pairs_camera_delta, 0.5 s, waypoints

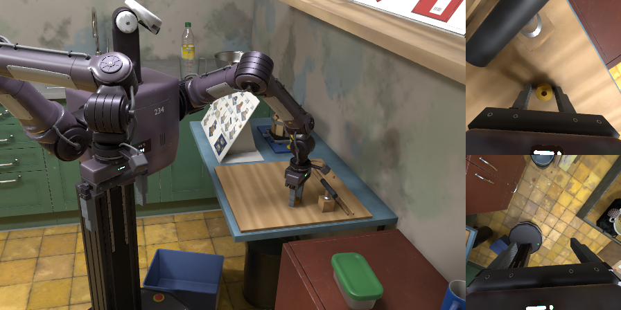R -228 111 863, -5 89 46, -64 32 -70, 110. L 217 154 1511, -5 89 46, -52 37 -77, 48. Base. Camera 842, 5 -89 -46

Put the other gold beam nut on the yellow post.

R: position x=+0 y=+0 z=+0 | L: position x=+0 y=-1 z=+0 rotation rx=+0.0 ry=+0.0 rz=-0.1 grip=-27 | base forward=+0 left=+0 turn_left=+0.0
